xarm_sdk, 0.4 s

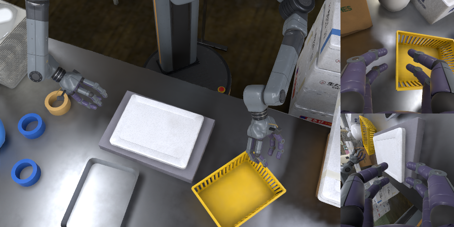R 336 -557 168, 55 56 -62, -43 -44 -79, 44, tips 22 -31 176, 22 32 176, -22 32 175, -22 -31 176. L 840 -22 141, 67 -3 -74, 17 -97 20, 50, tips 22 35 176, 22 -34 176, -22 -34 176, -22 34 176. Camera 1165 -525 1457, -44 15 -88, 39 92 -4
right.set_servo_cartesian([335.9, -557.0, 168.4, -128.1, -0.1, -44.2])
right.set_gripper_position(247)
right.move_thumb(22.0, -31.3, 175.8)
right.move_index(22.1, 31.8, 175.9)
right.move_middle(-22.1, 31.6, 175.4)
right.move_ring(-22.1, -31.4, 175.6)
left.set_servo_cartesian([839.5, -22.2, 141.0, 165.2, -39.8, 19.7])
left.set_gripper_position(279)
left.move_thumb(22.0, 34.8, 176.0)
left.move_index(22.1, -34.1, 176.2)
left.move_middle(-22.1, -34.4, 175.7)
left.move_ring(-22.1, 34.4, 175.9)

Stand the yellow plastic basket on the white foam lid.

right.set_servo_cartesian([336.3, -556.9, 168.0, -128.0, 0.0, -44.1])
right.set_gripper_position(246)
right.move_thumb(22.0, -30.8, 175.8)
right.move_index(22.1, 31.2, 175.2)
right.move_middle(-22.1, 31.7, 175.4)
right.move_ring(-22.1, -31.0, 175.5)
left.set_servo_cartesian([844.0, -23.6, 128.1, 165.3, -40.1, 19.8])
left.set_gripper_position(230)
left.move_thumb(22.0, 30.3, 176.0)
left.move_index(22.1, -28.6, 176.2)
left.move_middle(-22.1, -29.9, 175.7)
left.move_ring(-22.1, 29.9, 175.9)
